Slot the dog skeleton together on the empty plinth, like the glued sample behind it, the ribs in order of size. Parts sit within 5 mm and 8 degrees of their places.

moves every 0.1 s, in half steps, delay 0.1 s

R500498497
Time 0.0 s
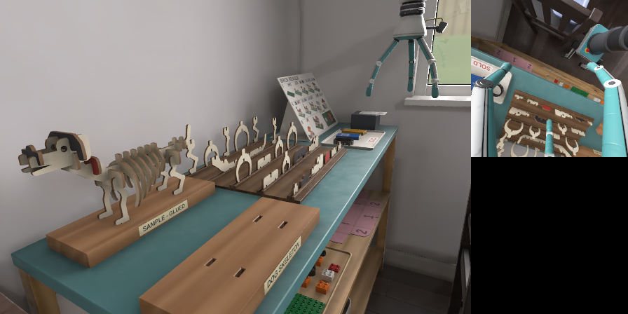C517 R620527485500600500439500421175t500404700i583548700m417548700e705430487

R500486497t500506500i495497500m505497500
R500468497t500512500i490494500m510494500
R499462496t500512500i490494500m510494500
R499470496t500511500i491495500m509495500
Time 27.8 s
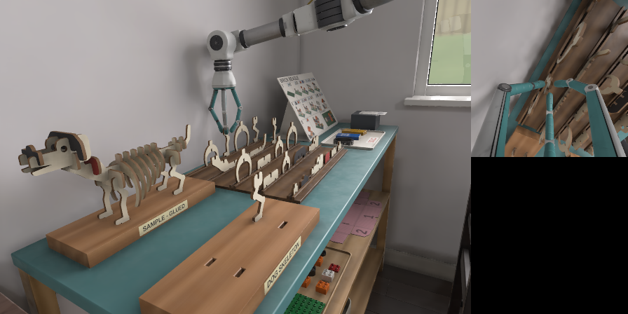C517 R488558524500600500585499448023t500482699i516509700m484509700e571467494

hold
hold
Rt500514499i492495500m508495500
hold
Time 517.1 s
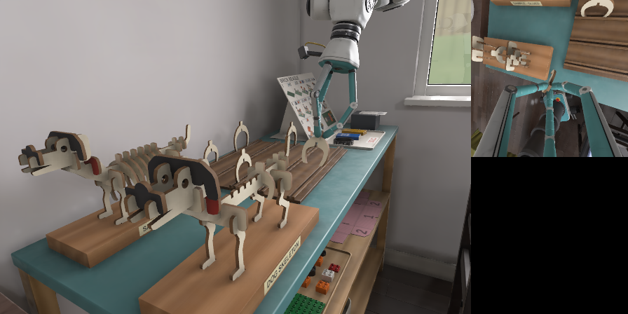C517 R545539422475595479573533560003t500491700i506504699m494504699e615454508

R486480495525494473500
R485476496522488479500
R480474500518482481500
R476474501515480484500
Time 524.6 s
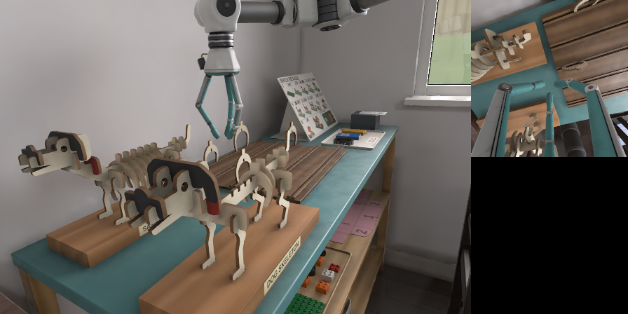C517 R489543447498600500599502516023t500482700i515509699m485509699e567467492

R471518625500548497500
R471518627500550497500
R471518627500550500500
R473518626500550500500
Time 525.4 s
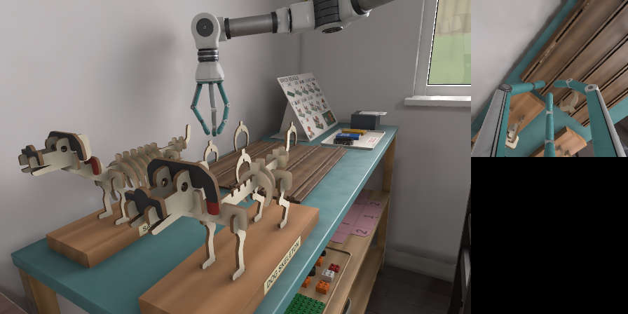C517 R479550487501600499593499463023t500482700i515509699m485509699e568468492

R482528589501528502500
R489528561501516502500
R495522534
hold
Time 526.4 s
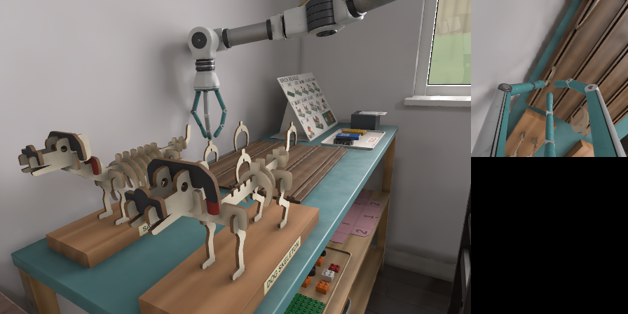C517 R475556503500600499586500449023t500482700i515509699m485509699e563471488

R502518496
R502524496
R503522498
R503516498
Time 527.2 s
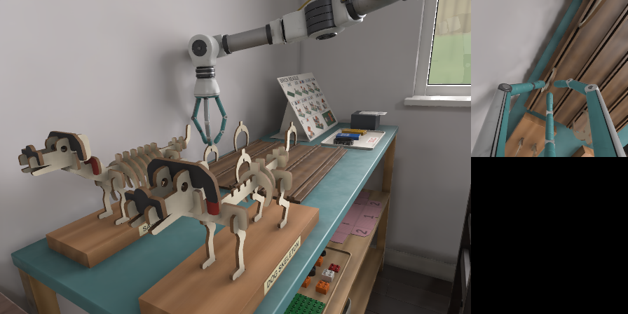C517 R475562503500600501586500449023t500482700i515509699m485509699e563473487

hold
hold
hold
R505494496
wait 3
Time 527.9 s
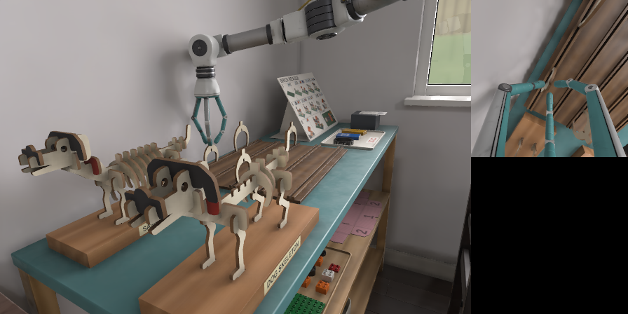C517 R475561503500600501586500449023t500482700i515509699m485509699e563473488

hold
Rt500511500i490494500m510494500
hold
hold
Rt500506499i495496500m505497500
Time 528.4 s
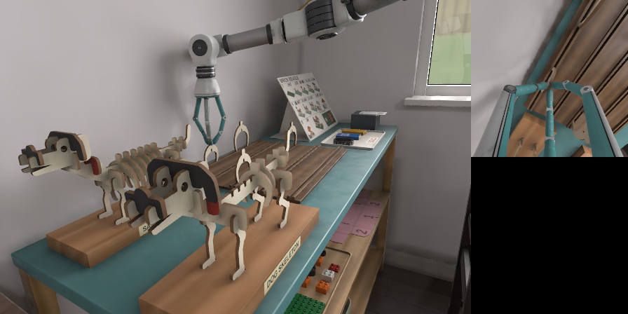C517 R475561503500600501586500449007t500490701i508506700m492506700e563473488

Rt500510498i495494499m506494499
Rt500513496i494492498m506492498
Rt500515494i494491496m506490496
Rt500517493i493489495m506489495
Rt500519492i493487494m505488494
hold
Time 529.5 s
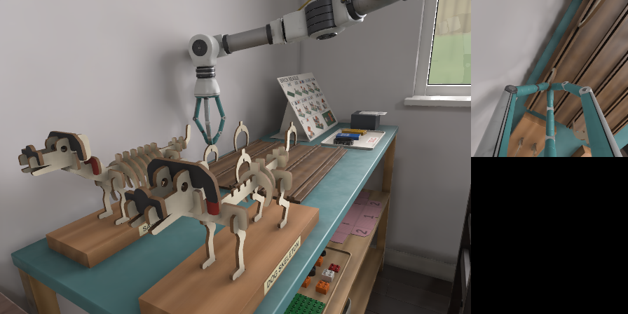C517 R475561503500600501586500449003t500492700i505505700m494505699e563473488

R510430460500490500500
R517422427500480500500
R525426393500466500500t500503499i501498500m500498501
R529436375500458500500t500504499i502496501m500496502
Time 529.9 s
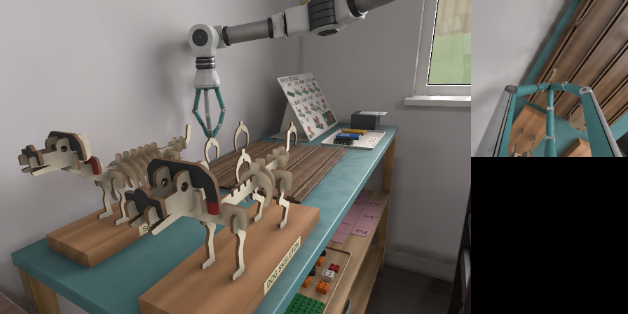C517 R476553498500600501588500452002t500492700i505505699m495505699e565470490

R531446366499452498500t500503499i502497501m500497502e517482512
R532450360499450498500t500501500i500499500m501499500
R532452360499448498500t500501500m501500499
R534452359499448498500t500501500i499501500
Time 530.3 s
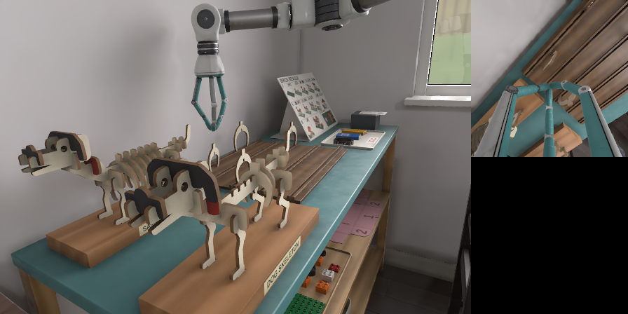C517 R480544478499600501597501475001t500494700i507503700m494503701e569466493

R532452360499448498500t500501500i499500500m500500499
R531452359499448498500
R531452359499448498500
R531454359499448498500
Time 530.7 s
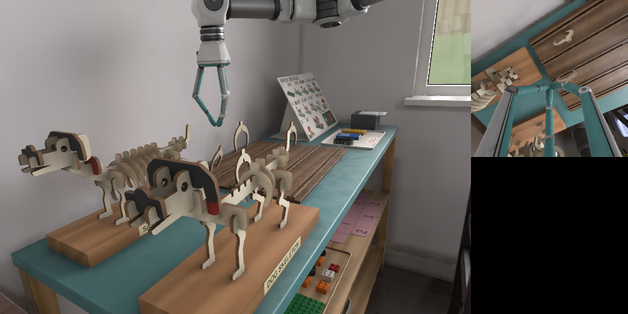C517 R485537456500600501600500503001t500493700i506503700m494503700e567465492

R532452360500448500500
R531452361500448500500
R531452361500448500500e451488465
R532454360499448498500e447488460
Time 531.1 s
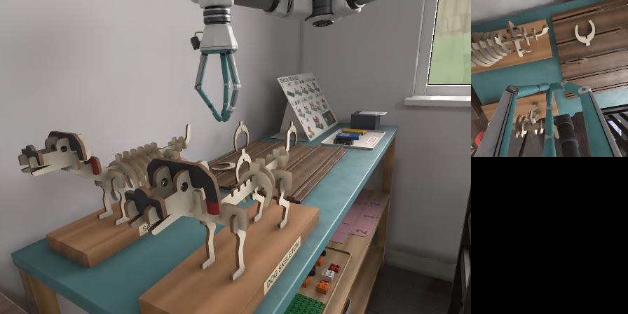C517 R490530434499600501595500531001t500493700i506503700m494503700e561464488

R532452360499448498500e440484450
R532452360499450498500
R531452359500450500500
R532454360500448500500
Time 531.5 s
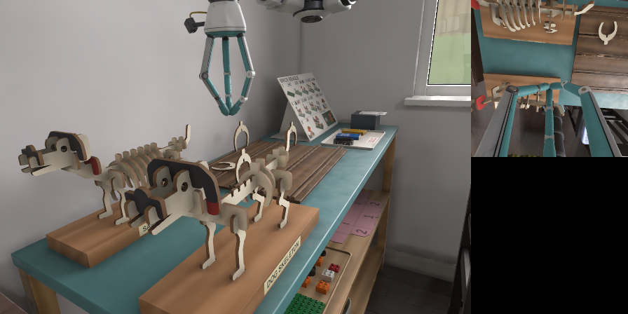C517 R495522413500600501582500557001t500493700i506503700m494503700e551462480

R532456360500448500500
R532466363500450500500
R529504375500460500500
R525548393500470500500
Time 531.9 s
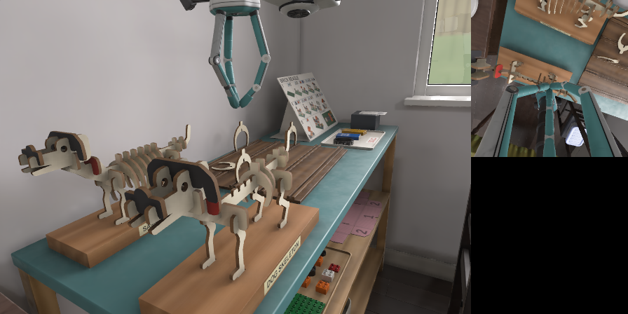C517 R500516391499600501563500577001t500493700i506503700m494503700e540459467

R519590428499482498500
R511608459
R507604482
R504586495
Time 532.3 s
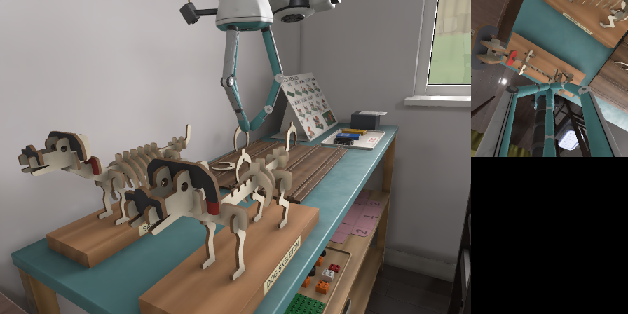C517 R503526377500600501552499585001t500493700i506503700m494503700e535465459

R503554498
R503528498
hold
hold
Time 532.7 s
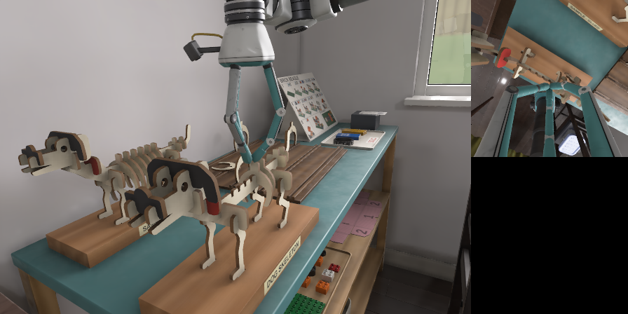C517 R504538377500600500552500585001t500493700i506503700m494503700e536470459

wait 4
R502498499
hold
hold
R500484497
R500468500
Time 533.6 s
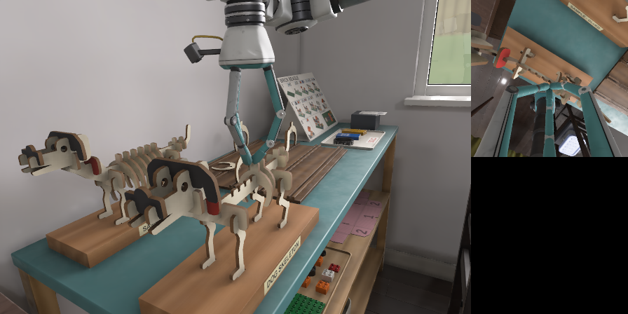C517 R504538377500600500552500585001t500493700i506503700m494503700e536471459

R498446514
R497436530
R495436546
R494446552
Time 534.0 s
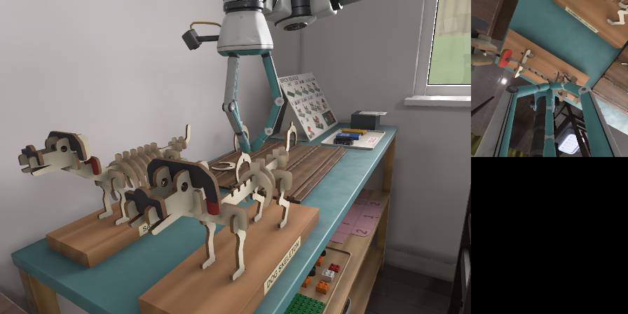C517 R503532379500600500552500585001t500493700i506503700m494503700e537468460

R496464541
hold
hold
hold
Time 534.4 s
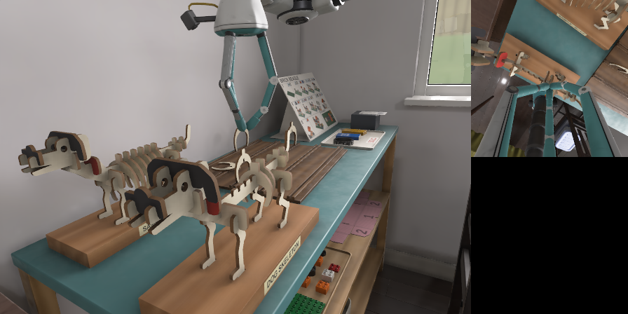C517 R502525386500600500552500585001t500493700i506503700m494503700e539464465

hold
Rt500499500
Rt500487503i511506503m490506503
Rt500458507i536521507m464521507
Rt500437504i560535504m440535504
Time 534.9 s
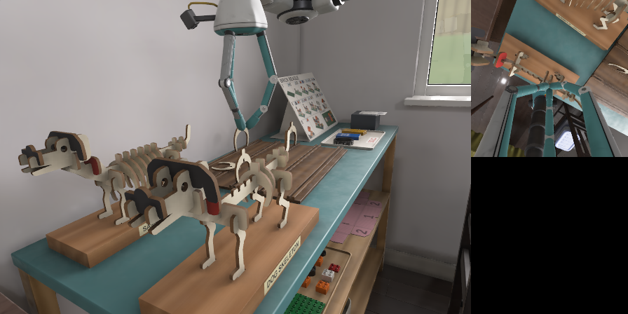C517 R502525386500600500552500585007t500489701i508505701m492505700e539464465

Rt500435496i562536496m438536496
Rt500455492i540523492m460523492
Ri518510494
Rm495503498
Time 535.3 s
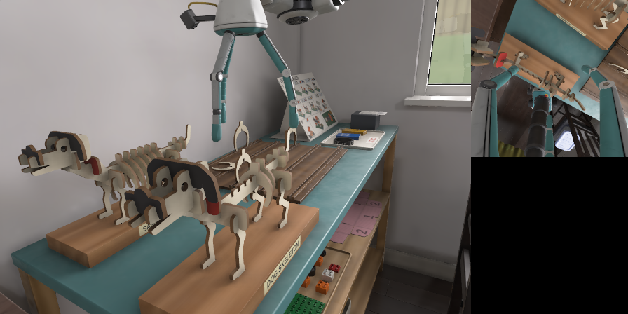C517 R502525386500600500552500585167t500411701i578545702m422545702e539464465

Rt500498500
R501498502t500503500i498499500m503499500
R503498518501494502500t500510500i493496500m508495500
R506498538500488500500t500512500i490495500m510494500
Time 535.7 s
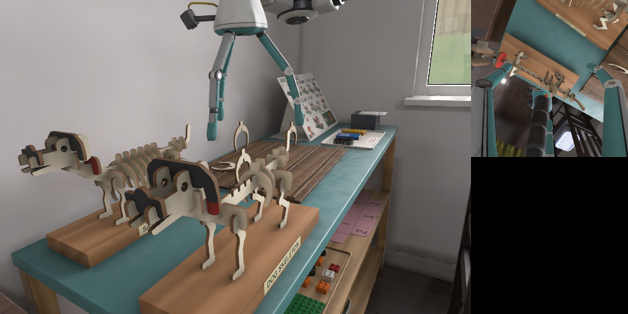C517 R502525386500600500552500585174t500407700i581547700m419547700e539464465

R509498561500484500500t500512500i491495500m510494500
R511498577500482500500t500512500i491495500m510494500
R510498593500482500500t500512500i491495500m510495500
R509500601500482500500t500512500i491495500m510494500
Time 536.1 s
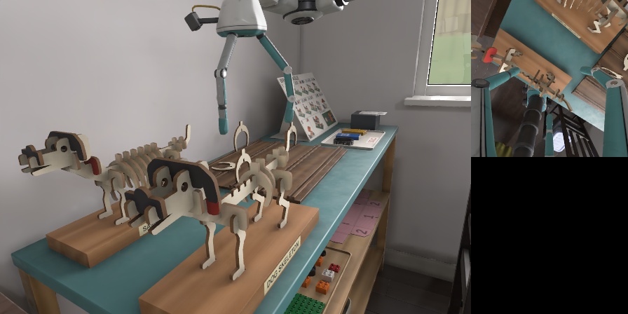C517 R502525396500600500545500590142t500424700i568540700m433538700e544464472

R507502612500482500500t500512500i491495500m510494500
R505504619500482500500t500512500i491495500m510494500
R503506626500482500500t500512500i491495500m510494500
R501508630502482499500t500512500i491494500m510494500
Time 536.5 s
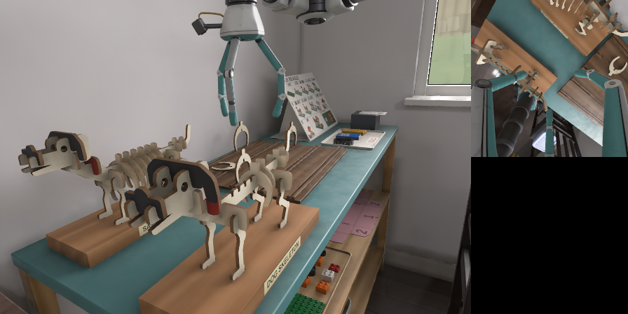C517 R503526414500600500535500594112t500440700i556533700m446531700e555463483

R497512632502482499500t500512500i491494500m510494500e581488557
R496516634503482500500t500512498i490494500m510494500
R491522634501482502500t500512487i490495500m510494495
R490528633501482502500t500512477i490494497m510494484
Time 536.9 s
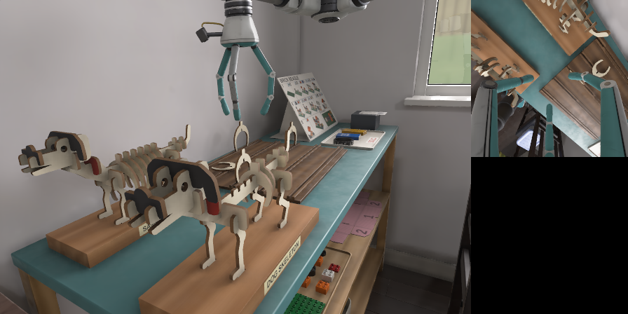C517 R502528435500600500526500597081t500457698i544525700m460523699e567462493

R488534630500482500500t500512472i490494486m510494474
R487538625500482500500t500510482i490494477m510495475
R485546616500482500500t500503492i490494473m507496485
R486552611501482502500t500502499i492495482m503499494
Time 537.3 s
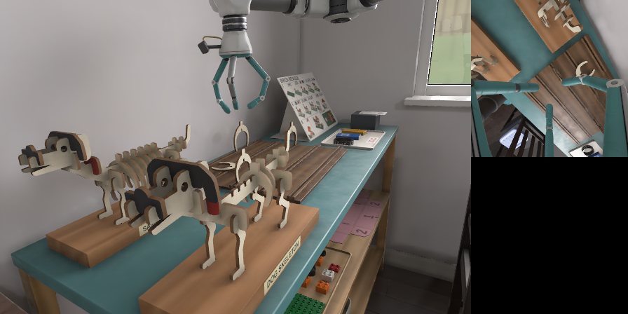C517 R499534456500600499516501599047t500473668i529516680m475514670e577462498

R485558599503482500500i498499492m502499499
R486564591503482500500i498499498
R485570579501482502500
R487576570501484502500
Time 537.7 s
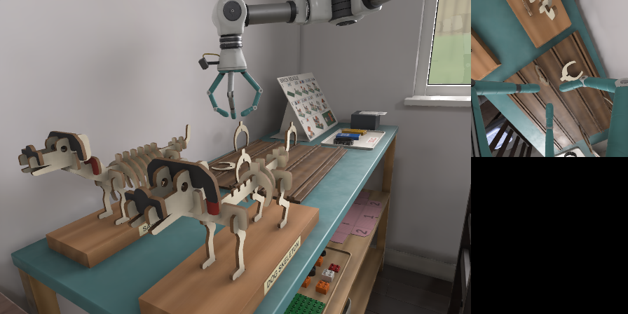C517 R496544472501600500506500600040t500474668i523513667m478513668e580464499

R489580558
R492582549
R493584538
R495584529
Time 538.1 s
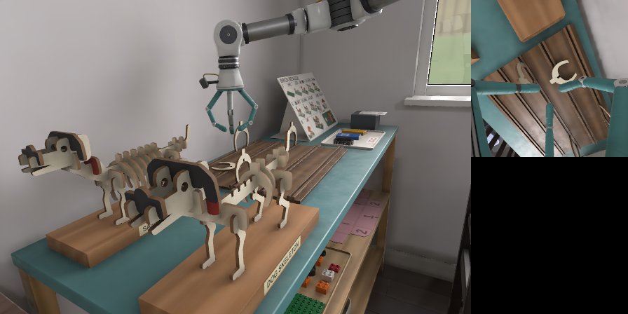C517 R494557482500600500500500600039t500474668i522513667m478513668e580467499

R498582521e484524489
R498576514
R500568507
R500560503
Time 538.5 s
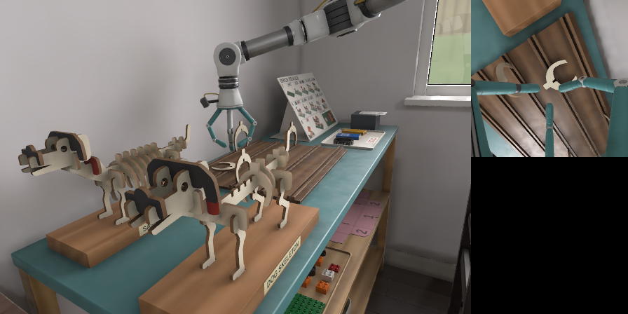C517 R493570486500600500500500600039t500474668i522513667m478513668e578471497

R503540500
R502522499
hold
hold
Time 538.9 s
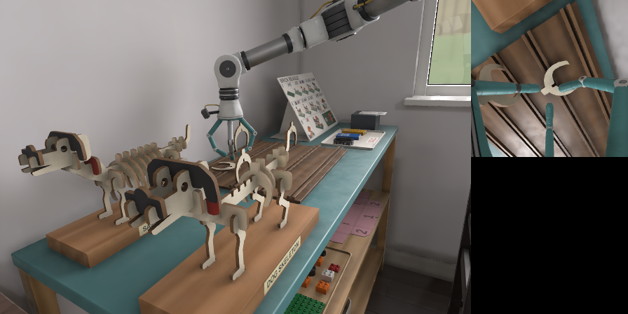C517 R493577486500600500500500600039t500474668i522513667m478513668e577474496

hold
R503510498501500502500
R503524498502500503500
R503534498
R503534498
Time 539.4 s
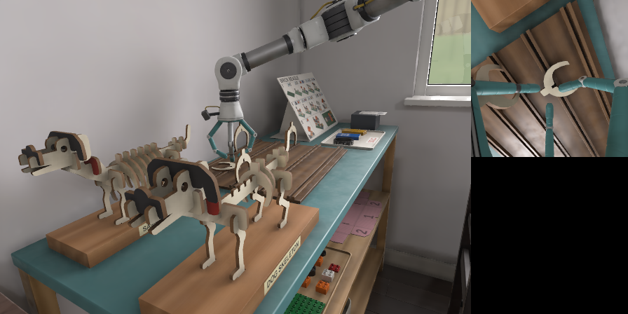C517 R493579486499600501500499600039t500474668i522513667m478513668e577475496

R503528498
R503522498
R503516498
R502510499
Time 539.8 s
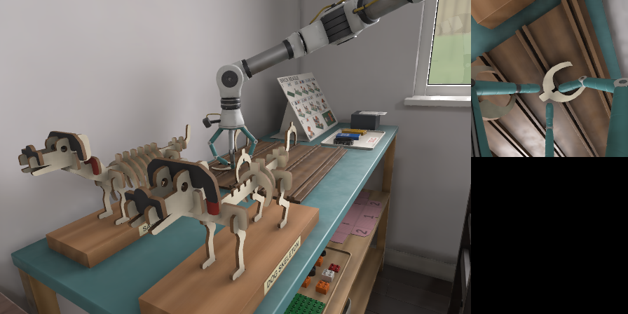C517 R493584487499600501500499600039t500474668i522513667m478513668e576477495

R500506497
hold
hold
R503496498
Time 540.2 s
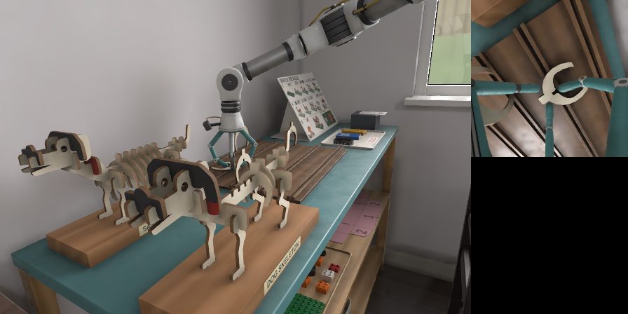C517 R493586486499600501500499600039t500474668i522513667m478513668e576478494

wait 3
Rt500503500i498499500m502498500
Rt500505500i496498500m504497500
Rt500505500i496498500m504497500
Rt500505500i496498500m505498500
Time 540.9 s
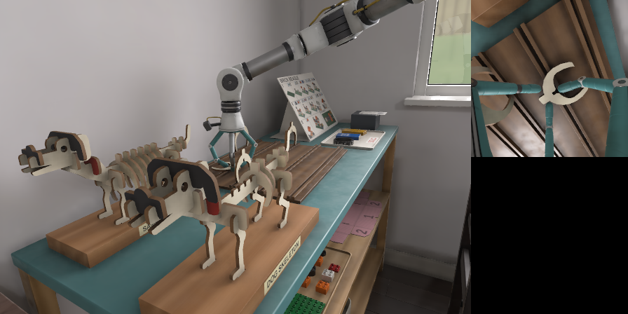C517 R493586486499600501500499600034t500477667i521512667m480511668e576478494

Rt500505500i496498500m505498500
Rt500505500i496498500m505498500
Rt500501500i500500501m500500499
Rt500502498i497498498m503498498
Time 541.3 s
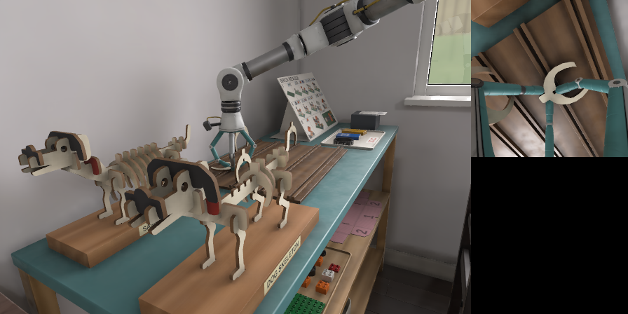C517 R493586486499600501500499600023t500483668i517510668m485509668e576478494

Rt500503498i494497497m505497497
Rt500503498
hold
Rm505499498
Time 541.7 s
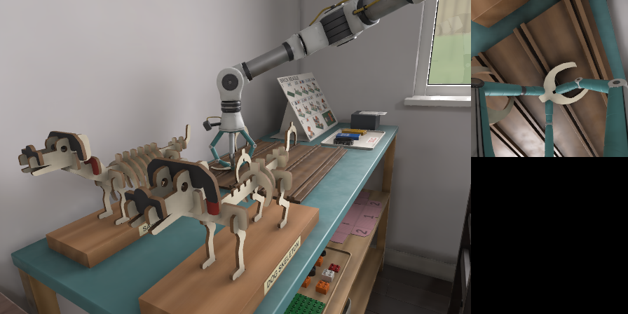C517 R493586486499600501500499600022t500484666i517510668m485508667e576478494

hold
Rt500501500
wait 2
R502494499
R502492499i494497497m506500498
R502486499
R502482499
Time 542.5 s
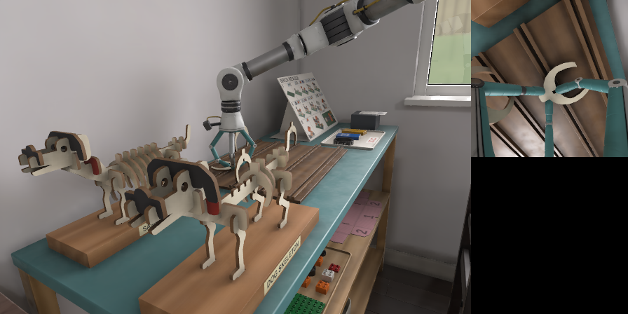C517 R493586487499600501500499600022t500484666i517509668m485508667e576477495

R502476496i496499498m503499498
R502474496
R502472496
R503472498m503499499
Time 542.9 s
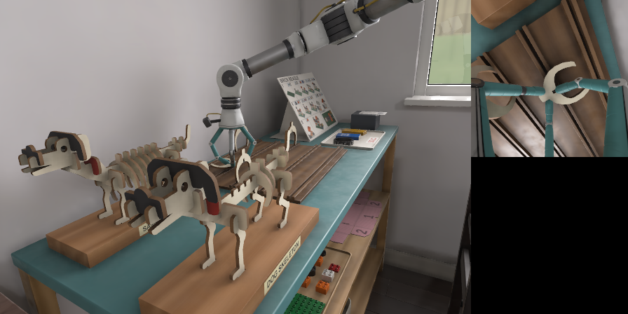C517 R493583487499600501500499600022t500485666i517509668m485508667e577476495

R502478499
hold
hold
hold
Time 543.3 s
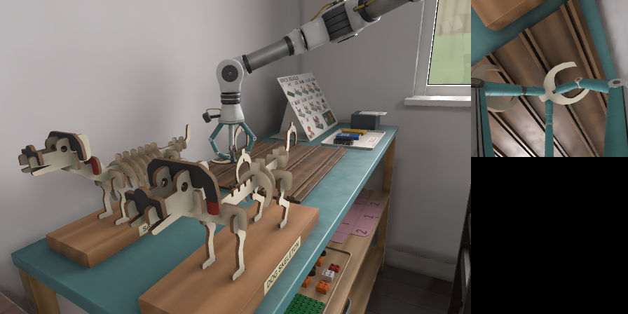C517 R493580487499600501500499600022t500485666i517509667m485508667e577475496

hold
R509496508
R513496520
R523494533
R527494539
